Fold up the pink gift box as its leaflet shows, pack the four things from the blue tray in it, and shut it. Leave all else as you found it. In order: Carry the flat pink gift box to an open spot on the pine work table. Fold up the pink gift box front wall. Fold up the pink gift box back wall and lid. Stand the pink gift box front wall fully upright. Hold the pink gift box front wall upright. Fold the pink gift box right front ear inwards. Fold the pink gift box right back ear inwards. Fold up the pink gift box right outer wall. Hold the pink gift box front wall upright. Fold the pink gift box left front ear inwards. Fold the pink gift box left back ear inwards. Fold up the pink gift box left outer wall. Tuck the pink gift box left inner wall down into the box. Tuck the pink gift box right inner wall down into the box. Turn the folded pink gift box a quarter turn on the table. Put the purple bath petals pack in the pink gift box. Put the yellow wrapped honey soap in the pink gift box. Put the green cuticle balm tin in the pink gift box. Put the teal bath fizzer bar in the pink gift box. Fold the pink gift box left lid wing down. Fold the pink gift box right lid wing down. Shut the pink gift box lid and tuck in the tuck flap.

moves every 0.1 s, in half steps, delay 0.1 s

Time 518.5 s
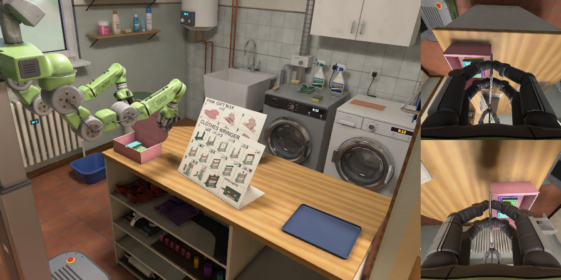C525 R444682660473594520438499422000t518493645i518506644m482506644r482494645e407638593 L387682705526594478563501578000t518508644i518495643m482494643r482507643e324643660

Rt500519489m500472482
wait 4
R499496496 L497496497
hold
L497496497
hold
hold
R492498490500524500500 L492498490500478500500
R485498484500546500500 L487498483500456500500
R480496481500556500500e480516481 L487496477500444500500e475540464
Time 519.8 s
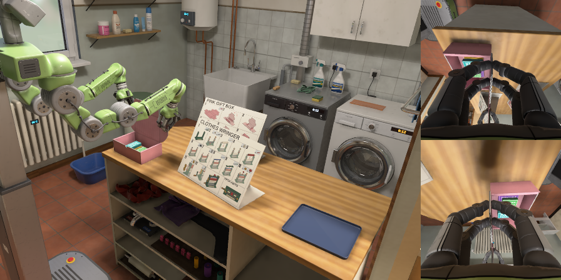C525 R443682659475594523429499429000t518493645i518506644m482507644r482494644e404641589 L386682705528594481554501584000t518508644i518495643m482494643r482507643e322646657

R477496483500556500500e463528471 L487494475500444500500e490522481
R476498486500556500500e463530473 L491498475500444500500e480528463
R477500491500556500500e463526475 L495500476500444498500e481526459
R479500495500556500500e464520479 L499500477500444500500e484524462
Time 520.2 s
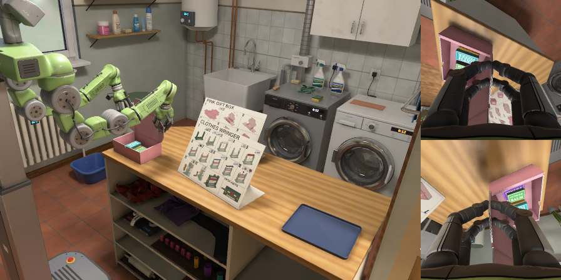C525 R440682656486594531407499462000t518493645i518505644m482507644r482494644e396646583 L384682700533594494517501599000t518508644i518495643m482493643r482506643e317652648

R477498495500556500500e463518481 L501498476500444500500e490518465
R474498496500556500500e465516484 L501498476500444500500e491516465
R474498498500556500500e466512488 L503498476500444500500e495512468
R475498502500556500500e469510493 L505498477500444500500e500508471
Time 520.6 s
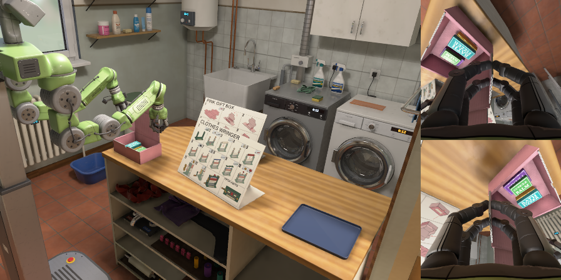C525 R436682655500594533400499502000t518493645i518505644m482507644r482494644e388650579 L385682696532594508477500597000t518508644i518495643m482493643r482506643e315656641

R476498505500556500500 L509498477500444500500e506506475
R476498507500556500500 L511498478500444500500
R478498507500556500500 L513498480500442500500
R477498509500556500500 L515498481500444500500
